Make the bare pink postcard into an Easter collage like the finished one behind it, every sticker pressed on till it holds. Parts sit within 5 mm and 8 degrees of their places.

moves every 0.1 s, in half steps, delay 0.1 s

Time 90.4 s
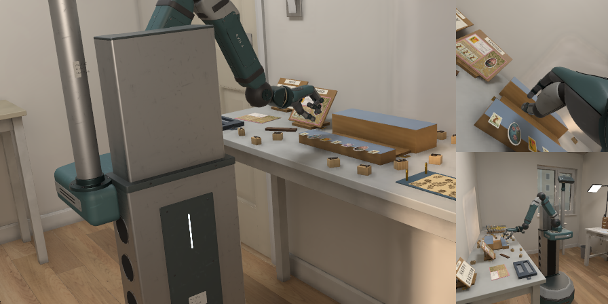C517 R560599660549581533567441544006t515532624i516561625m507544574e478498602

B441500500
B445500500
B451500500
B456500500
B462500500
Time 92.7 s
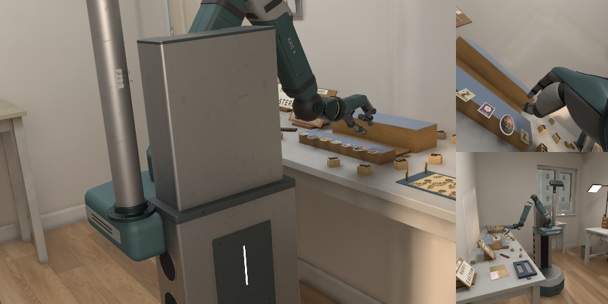C517 R586600618550580533567440544006t515532624i516561625m507544574e506499561

R447542474508498488500
R460542481508498491500
R478538490503500495500
R495530497500500497500
R501520502
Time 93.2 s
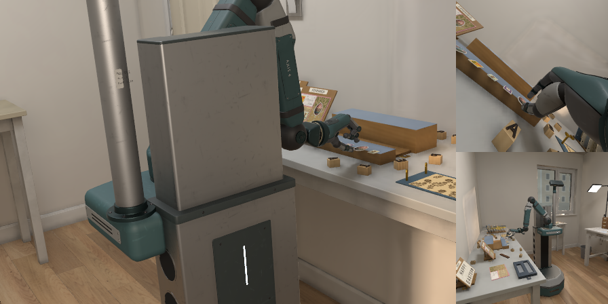C517 R575611613556573538561432541006t515532624i516561625m507544574e513505567

R507512505
R508508506
R509504508
R508500506
R505500503
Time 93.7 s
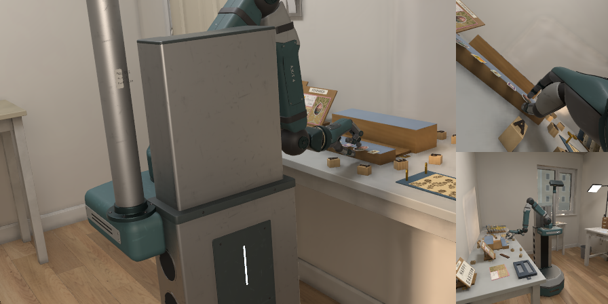C517 R577614615556573538560432541006t515532624i516561625m507544574e516508569

hold
hold
hold
R500496500
R500492500t500504500i500496500
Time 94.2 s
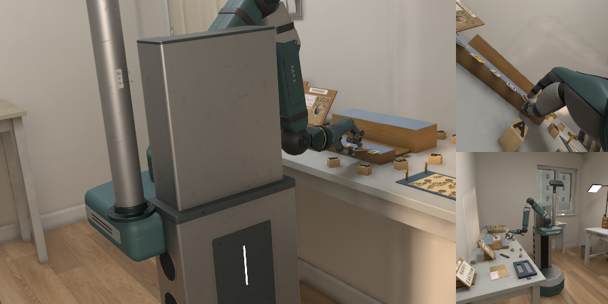C517 R578614615556573538560432541006t515532624i516561625m507544574e516508569

R500492500
R498494501t500504500
R498494501t500504500i501496500
R499494498t500504500i501496500
Rt500504500i501496500
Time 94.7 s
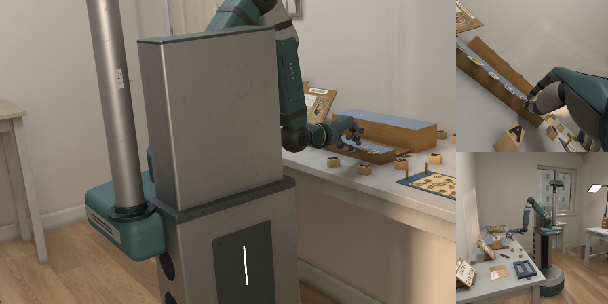C517 R578612615556573538560432541000t515536624i516556625m507544574e515507568

Rt500504500i500496500
Rt500504500i500496500
Rt500501500i500498500
R500496500t500505498i501495498m500500499
R501492502t501509496i502491496m500500497
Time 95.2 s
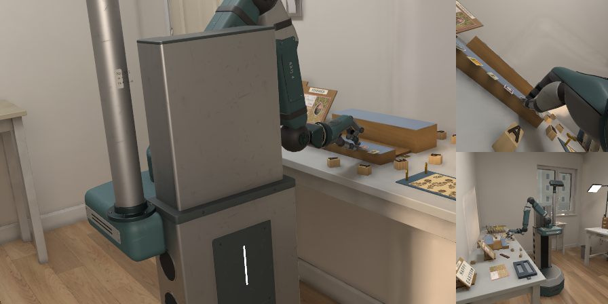C517 R578612615556573538560432541000t515539625i516553626m507544574e515507568

R501490502t501513495i502491495
R503488503i501493496m500500497
R503486503t501514495i501491496m500500497
R504486502t501512496i501489496m500500497
R503490503i502487496m500500497
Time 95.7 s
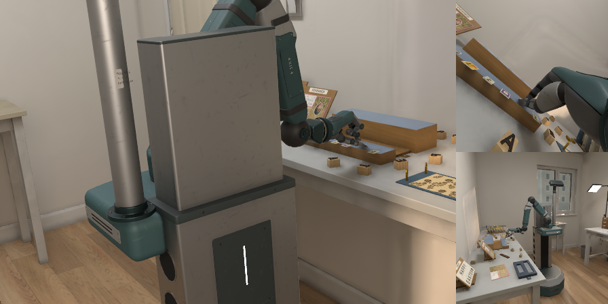C517 R578608615556573538560432541000t515542623i516552625m507544569e513505566

R501496502t502511497m500500497
R500500500
Rt502512496m500500497
R500496500t502511496i502489496m500500497
R504472502t502509497i502491497
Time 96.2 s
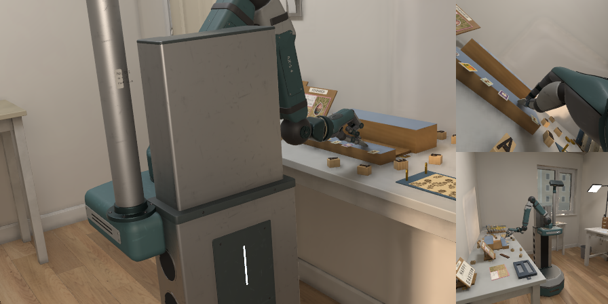C517 R579608616556573538560432541000t515541624i517552626m507544565e512504566

R512448505t502508497i502492497m500501498
R526444509500502503500t501507498i501492497
R536456512i500493497m500501500
R525476508498502501500t501506498
Ri501494498m500500501
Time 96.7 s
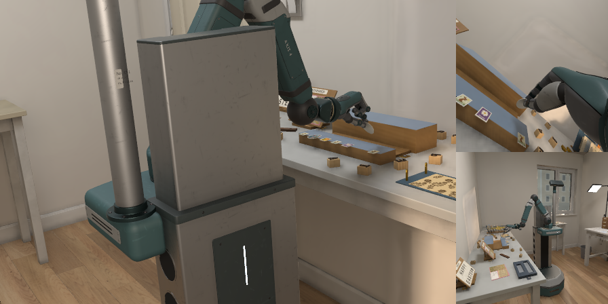C517 R585596618556574537562433541000t515541624i516552626m507545563e505498561

Rm500499502
R500500500
Rt502505499i501494498
B504500500
Rm500500501 B510500500
B518500500
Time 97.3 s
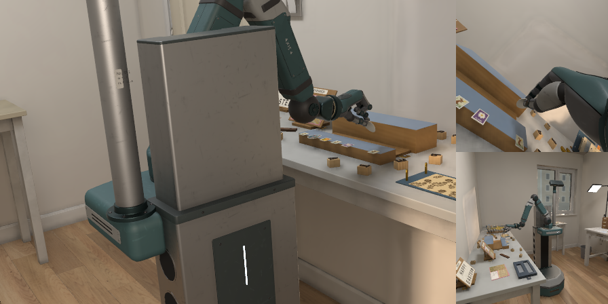C517 R585596618556574537562433541000t515541625i516552626m507544565e505498561

B526500500
B533500500
B539500500
B545500500
B550500500
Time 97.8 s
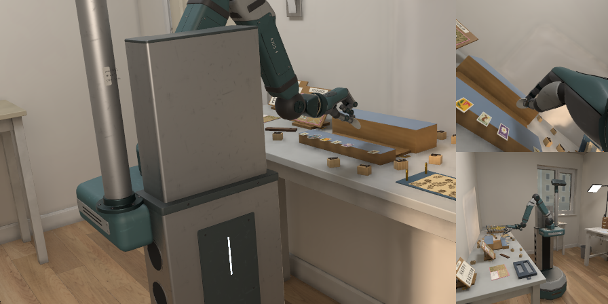C517 R576596631556574537562433541000t515541625i516552626m507544566e496498574

B555500500
B559500500
B563500499
B566500499
B569500500
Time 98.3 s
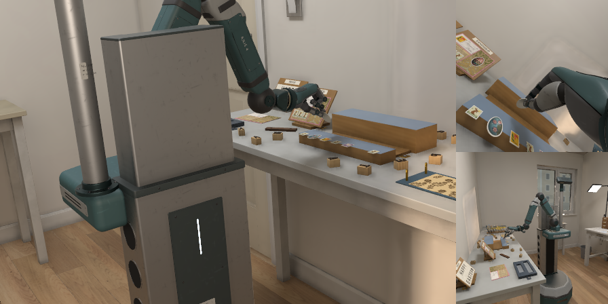C517 R559596657556574537562433541000t515541625i516552626m507544566e479498599

B570500500
B571500500
B571500500
B570500500
B568500500
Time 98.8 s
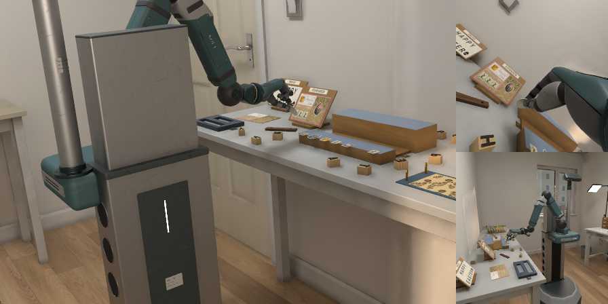C517 R538596689556574537562433541000t515541625i516552626m507544566e458498632

B565500500
B563500499
B558500499
B553500500
B548500500
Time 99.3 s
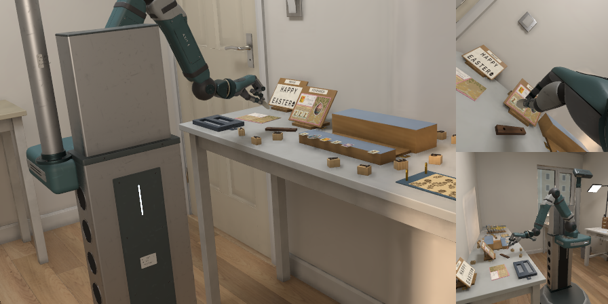C517 R520596716556574537562433541000t515541625i516552626m507544566e438498661

B543500500
B537500500
B530500500
B523500500
B515500500
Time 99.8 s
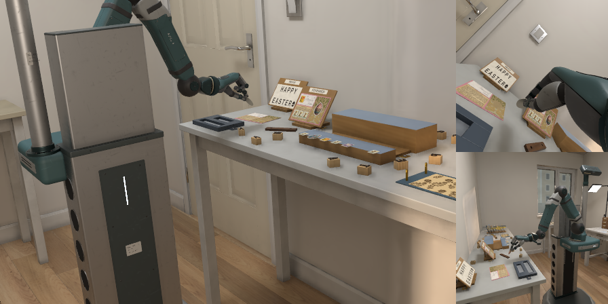C517 R506596737556574537562433541000t515541625i516552626m507544566e426498680

B508500500
hold
hold
hold
hold
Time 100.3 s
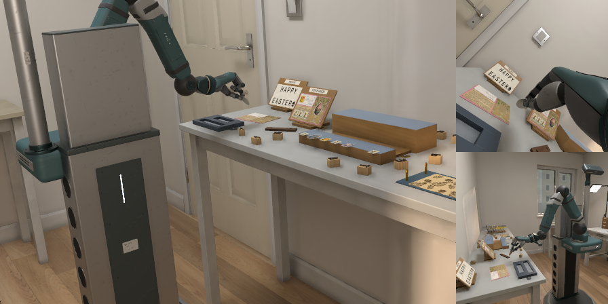C517 R503596740556574537562433541000t515541625i516552626m507544566e424498683

R516510513500500503500
R534522529499500508500
R550532541498500513500
R560536549497500515500
R565538552499502517500
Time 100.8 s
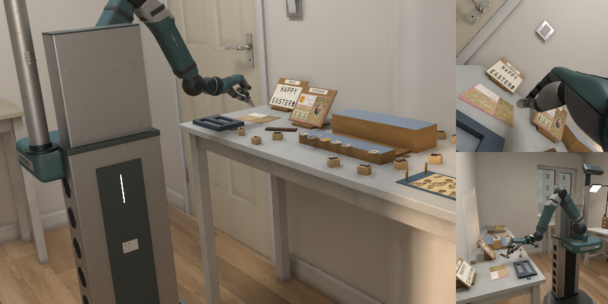C517 R510600746552577536566437541000t515541625i516552626m507544566e428502687

R564538551497502515500
R552532540499502511500
R537522529499502508500
R520512514
R508504506
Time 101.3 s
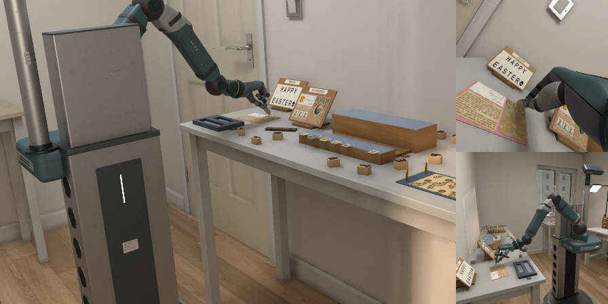C517 R524609757542584535573446541000t515541625i516552626m507544566e438512694

R501500502500500500500
hold
R500500500
hold
hold
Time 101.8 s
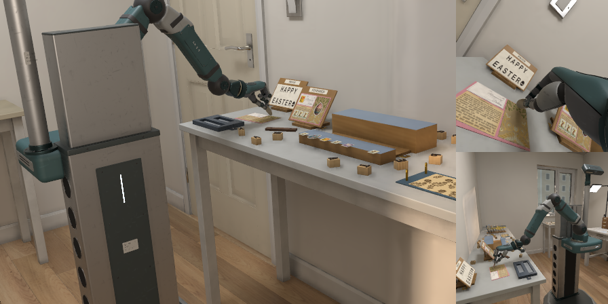C517 R526610759541584534574447542000t515541625i516552626m507544566e438513694

hold
R495506497507500489500
R490514495513500478500
R489516493516500476500
R489516493515500477500
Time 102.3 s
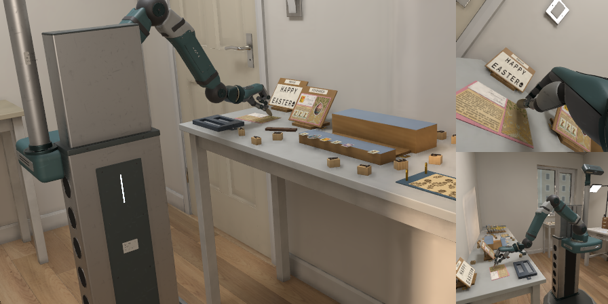C517 R525612758550577540568437538000t515541625i516552626m507544566e440515695

R491512492510500487500
R493508495503500497500
R497504497495500507500
R499502498490500513500
R500502500484500521500
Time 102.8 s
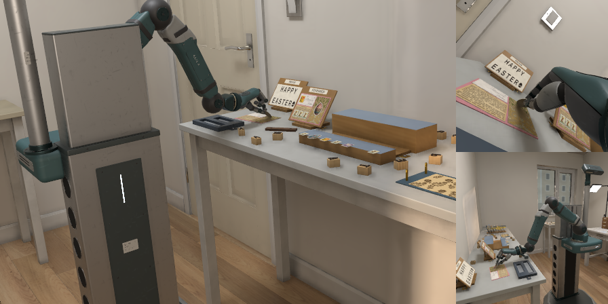C517 R523614757554573543564432535000t515541625i516552626m507544566e442519697

R501502502479500528500
R504502502476498531500
R505502503475498532500
R505504503475498532500
R505506503475498532500
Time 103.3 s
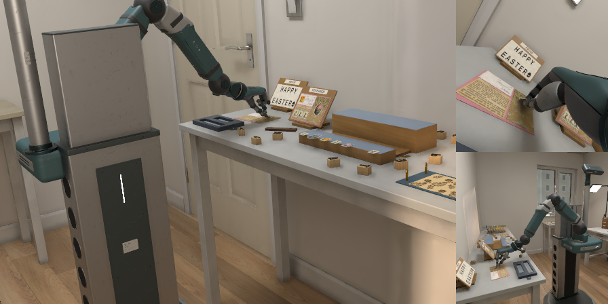C517 R523616757530592525579461548000t515541625i516552626m507544566e438513694

R505508503475498532500
R505508503476498531500
R505510503478498529500
R507512505478496526500
R505512506479496525500
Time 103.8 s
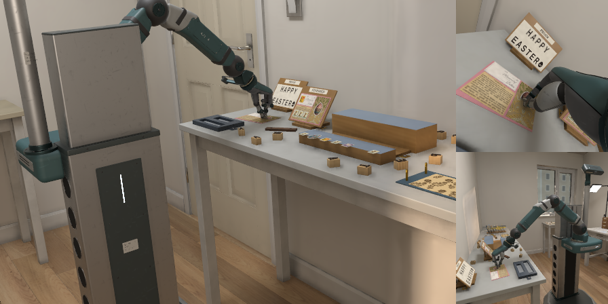C517 R524618757502600504584496554000t515541625i516552626m507544566e440515695

R504512505482496523500
R503514503483494520500
R501516502484494519500t502504499i501496499
R500516500484494519500t500502500i500499500
R496514498484492519500t500499500i500502500
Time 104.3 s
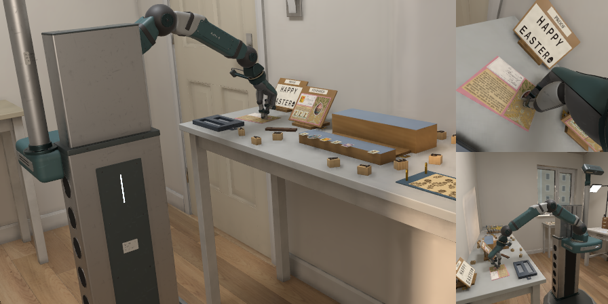C517 R524619758484598487580521557000t516540625i517552626m507544566e445524699

R495514497486492514500t499498500i499504500
R495514497489492512500t500502499i500501500
R493510495t500501499i499507501
R493508495t500501499i499506500
R492508494498500501500t500491498i498517499m500500503
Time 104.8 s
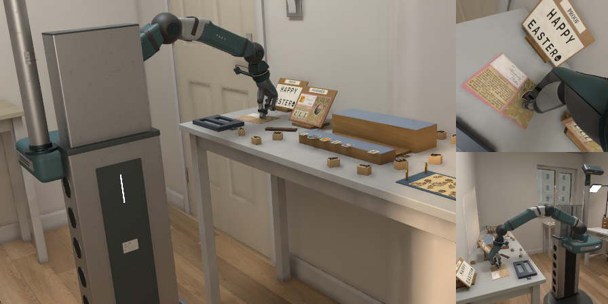C517 R524619757476594477574533559000t516536625i517550625m507544566e448530702

R492506494t500499499i499512500m500499505
Rt499489499i498522499m500499505
R496500495t499489499i498523500m500500505
R497500497502502499500t498487499i497524500m500500502
R497498497i497523503m499500502
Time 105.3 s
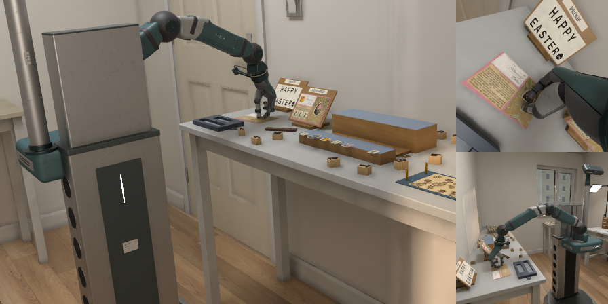C517 R522619756475594477574534558010t516528623i516564621m507543572e448529701

R497494497t500500501i499508504m499500502
R500486500503502497500i500500504
R499490498511506488500i501502503
R496494495519508479500t501506499i501497500m500500497
R496496495519508479500t500506499i500496499
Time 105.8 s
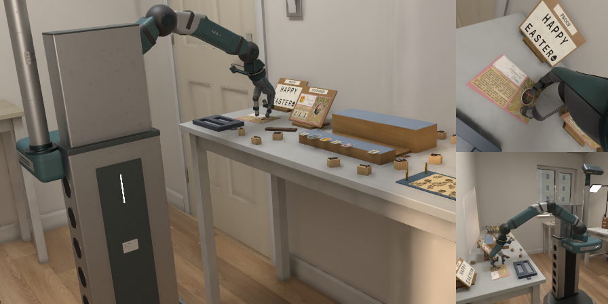C517 R522617756479596482577528558019t515525624i515574625m506543574e445524699

R497498497516506484500t500500501i499496500m500500501
R499500498509504489500t500498501
Ri500498501
Rt500501500i500499500
R500500500500500500500t500505499i500495499m500501498
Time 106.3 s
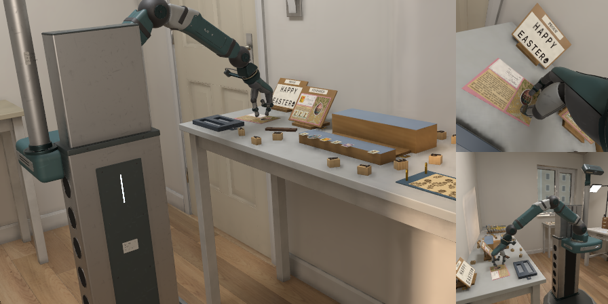C517 R521616755491599494582511556015t515527624i515570626m506543574e441517696

Rt500502500i500497500m500501500
Rt500504499i500495499m500500498
Rt500497500i500500501m500500501
hold
hold
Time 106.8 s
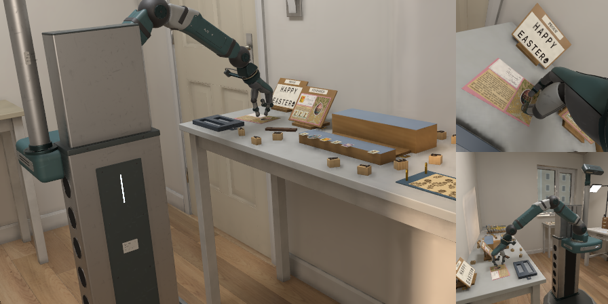C517 R521616755491599494582511556011t515529624i515567625m506543573e441517696

hold
R500518500i500499499
R500534500
R500526500
R497514500
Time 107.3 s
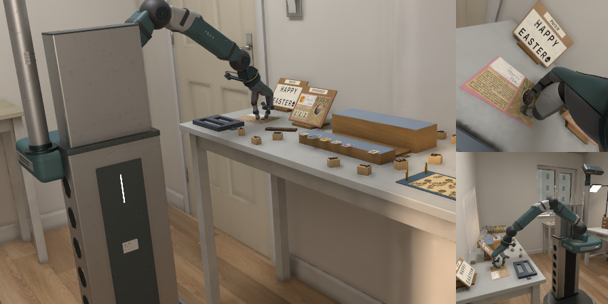C517 R522619756492600494582510556013t515527624i516565625m506544574e442518697

R497500500i499503501
R499486498i499504502
R508486506
R516494516i500501500
R512516514i500499499
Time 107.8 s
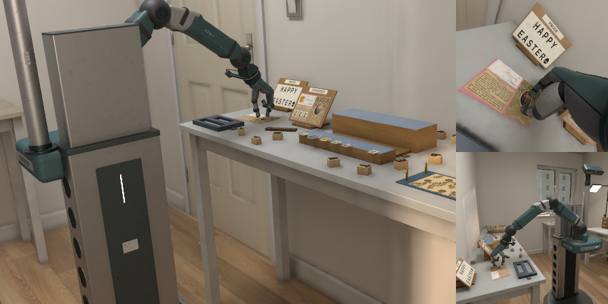C517 R523617757491599494582511556014t515527624i515569626m506544574e442518697

R504528505
R499518498
Ri500502501
R496500498
R493488495
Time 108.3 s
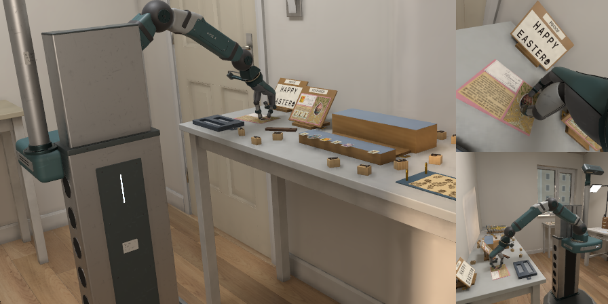C517 R524619758492600495582509556013t515527624i515566625m506544574e443520698

R475488479i500501501
R459494464
R470512473
R491526492i500499499
R500522500
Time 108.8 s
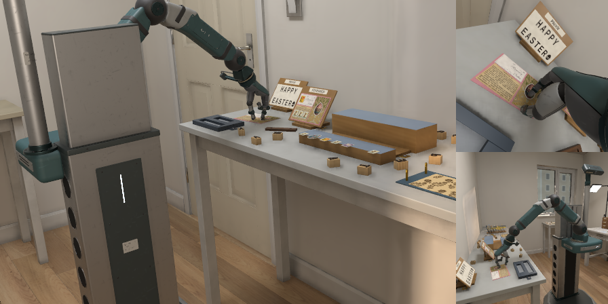C517 R518618753492600494582510556014t515527624i515567626m506544574e440515695

hold
R496500498i499502501
R496482498498500501500t500504500i499499501
R495468497505500493500i500497500
R491462492511500483500i500495500
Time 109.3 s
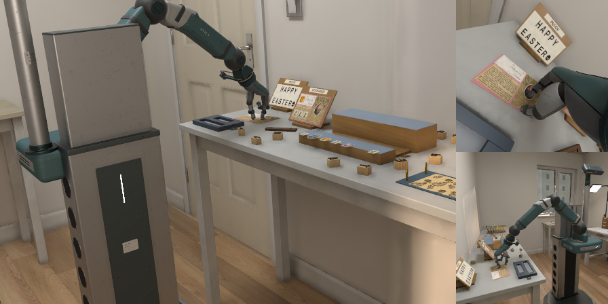C517 R518617753493600495582509556012t515528624i515566625m506544574e439514695

R487462488515500477500t500499500i500498500
R481462484518500475500t500504499i500495499m500500499
R476468481521500472500t500500501i500498499m500500501
R472474479521500469500t500505499i501494498m500500499
R472480479521500469500t500500501i500501501m500500501
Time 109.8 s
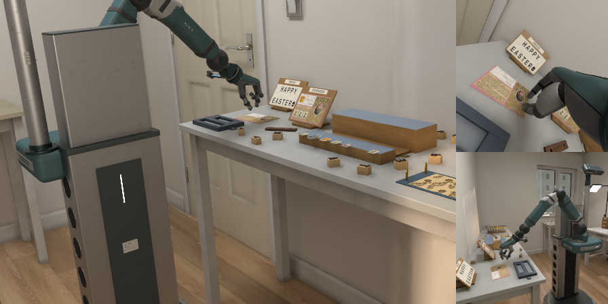C517 R514607749517598511581480555006t515531624i516561625m506544574e430503688

R472480476521500469500t500503499i500498500m500500499
R474480478521500469500t500498501i499504501m500500501
R475480479520500470500t500499500i500501500
R479486484516500476500
R484490487513500481500
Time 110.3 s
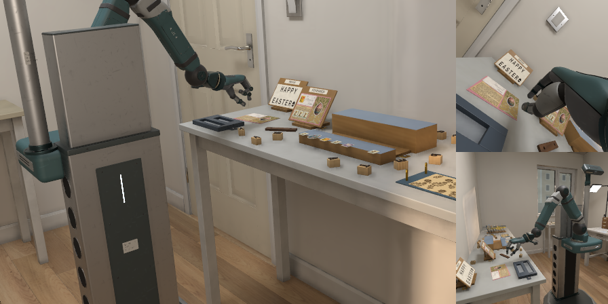C517 R507601744544585529571448548006t515532624i516562625m506544574e424498684

R492496494508500491500
hold
R500500500
hold
hold
B497500500
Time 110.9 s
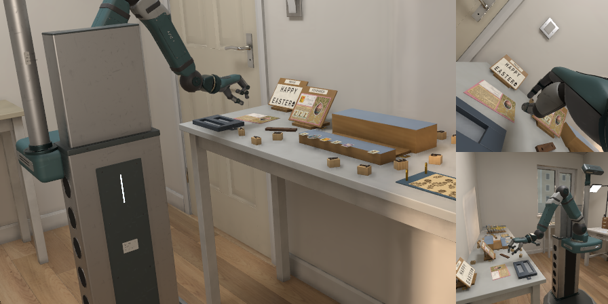C517 R506599743549581533567441545006t515532624i516562625m506544575e424499684

B490500500
B483500500
B476500500
B470500500
B463500500
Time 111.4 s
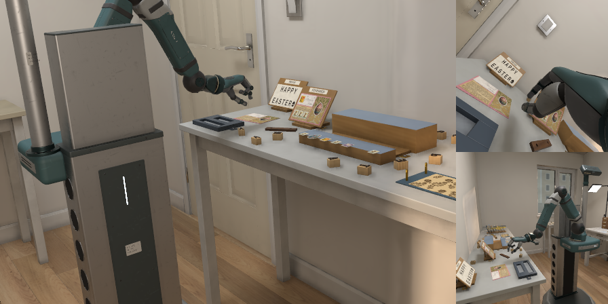C517 R509599737549581532567441545006t515532624i516562625m506544575e428499678

B458500500
B452500500
B447500500
B443500500
B439500500
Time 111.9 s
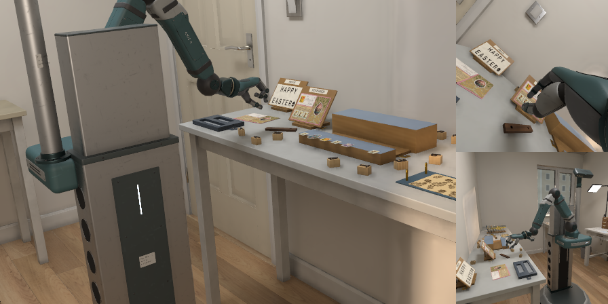C517 R523600717549581532567441545006t515532624i516562625m506544575e441499658

B436500501
B433500501
B430500500
B428500500
B429500500
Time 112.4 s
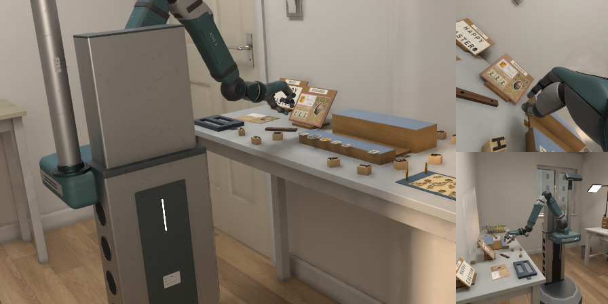C517 R543600687549581532567441545006t515532624i516562625m506544575e461499628

B429500500
B429500500
B430500500
B433500500
B436500501
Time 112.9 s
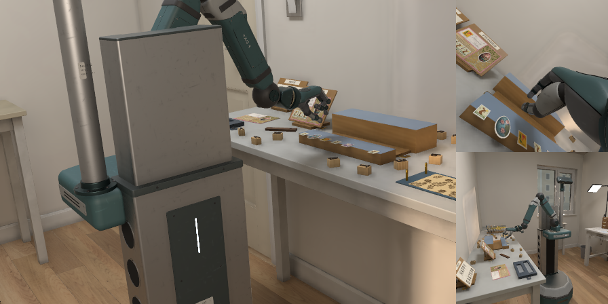C517 R564599654549581533567441545006t515532624i516562625m506544575e483499595

B438500501
B443500500
B447500500
B452500500
B457500500
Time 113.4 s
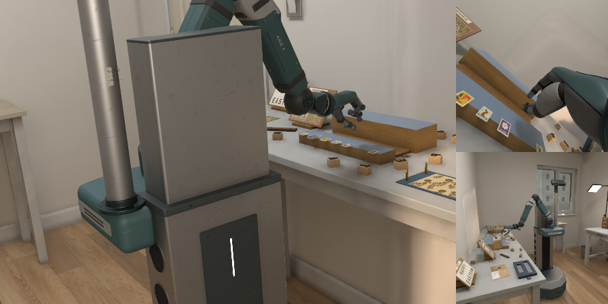C517 R583599627549581533567441545006t515532624i516562625m506544575e501499568

B463500500
B470500500
B476500500
B483500500
B490500500
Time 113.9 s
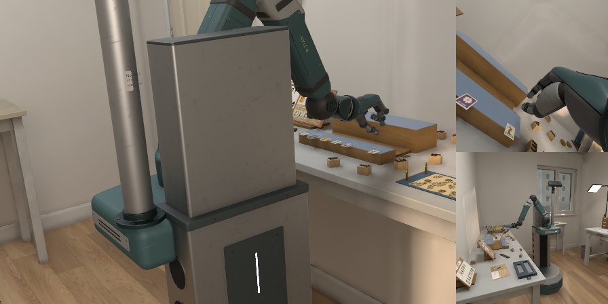C517 R593599611549581533567441545006t515532624i516562625m506544575e512499552

hold
hold
hold
hold
hold
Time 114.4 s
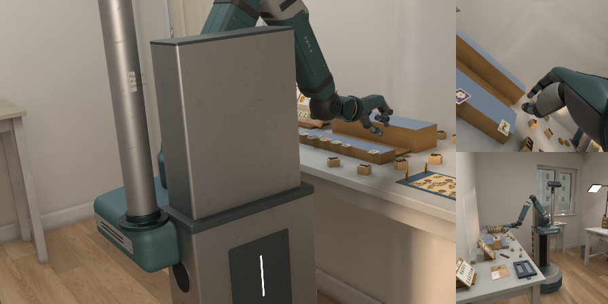C517 R594600609549581533567441545006t515532624i516562625m506544575e513499550

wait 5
R485510494503500495500
R471522488508498488500
R457534484511498483500
R452540480513498481500
R463542484511498485500
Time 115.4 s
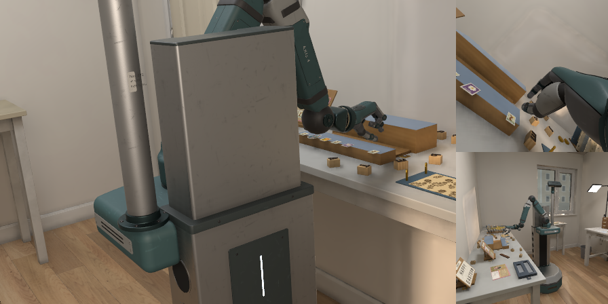C517 R589604607555575537562434543006t515532624i516562625m506544575e516501553

R479540491508498491500
R493532498
R500522503
R504512505
R507508505500500500500
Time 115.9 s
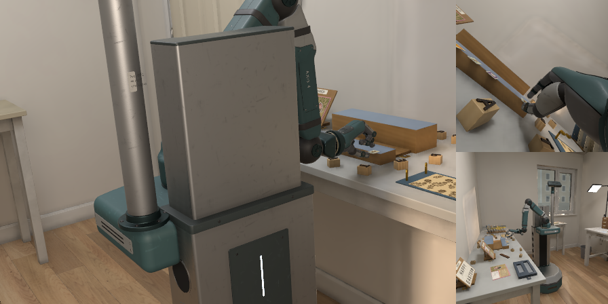C517 R584613605560568542556427539006t515532624i516562625m506544575e525510559

R508504504
R507500505
hold
hold
hold
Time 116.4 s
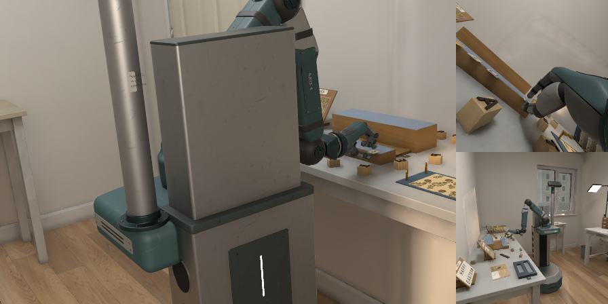C517 R585614606560568542556427539006t515532624i516562625m506544575e526512560

R498496501
R500494503
R500492503
R500492503
R500490500
R501488502
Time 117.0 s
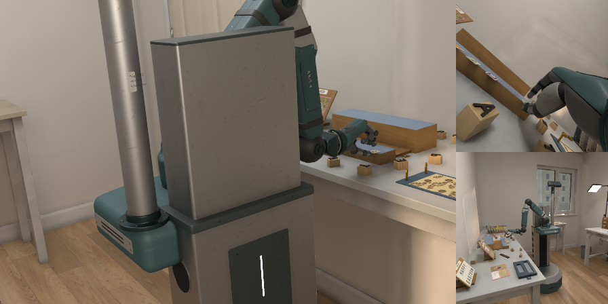C517 R585612607560568542556427539006t515532624i516562625m506544575e525510559

R503486503
R505482503
R510472499497502503500
R516462497495502507500t500504500i500497500
R520466493494504508500
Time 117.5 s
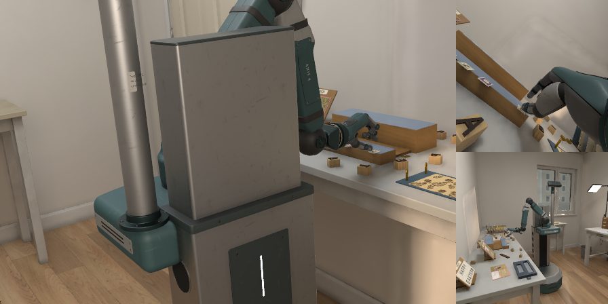C517 R587607607559569541557428540006t515532624i516562625m506544575e521506557

R522476492492504509500t500504500i500496500
R515486496t500501500i499500500m500500499
Ri499500500
Ri500499500
Ri500499500
